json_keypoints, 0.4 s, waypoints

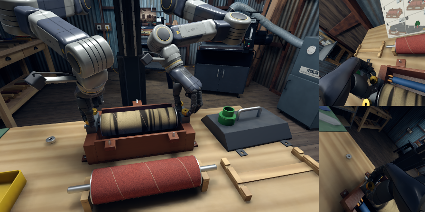R 483 -144 118, 0 0 -100, -92 -38 0, 20, tips 15 29 124, 24 64 125, 6 64 125, -10 43 56, -22 42 51. L 480 155 121, 1 0 -100, -71 -70 0, 20, tips 15 -29 124, 24 -65 125, 6 -64 126, -10 -43 56, -22 -42 51. Base. Camera 931 -14 397, -86 16 -48, 18 98 0
{"right": {"points": [483.1, -143.6, 238.1, 501.2, -136.3, 118.0, 464.5, -151.5, 118.1], "thumb": [15.2, 28.9, 124.0], "index": [24.3, 63.7, 125.3], "middle": [5.9, 63.6, 125.4], "ring": [-10.4, 43.3, 55.6], "little": [-22.1, 41.9, 51.1]}, "left": {"points": [479.2, 154.8, 241.3, 465.7, 140.6, 121.2, 494.3, 168.6, 121.3], "thumb": [14.7, -29.3, 124.3], "index": [23.8, -64.8, 125.4], "middle": [5.5, -63.9, 125.8], "ring": [-10.1, -43.0, 55.7], "little": [-22.0, -42.2, 50.6]}, "base": [0.0, 0.0, 0.000]}

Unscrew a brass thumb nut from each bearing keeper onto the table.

{"right": {"points": [483.2, -143.9, 237.2, 504.0, -135.3, 117.1, 462.1, -152.5, 117.2], "thumb": [15.1, 26.3, 124.0], "index": [24.2, 66.7, 125.3], "middle": [5.9, 66.7, 125.4], "ring": [-10.1, 42.7, 55.6], "little": [-21.7, 41.9, 51.3]}, "left": {"points": [479.8, 154.5, 240.6, 463.3, 138.1, 120.6, 496.7, 170.6, 120.6], "thumb": [14.8, -26.5, 124.3], "index": [23.7, -67.8, 125.3], "middle": [5.5, -67.0, 125.3], "ring": [-10.4, -42.3, 56.0], "little": [-21.5, -41.8, 50.9]}, "base": [0.3, -0.2, 0.000]}
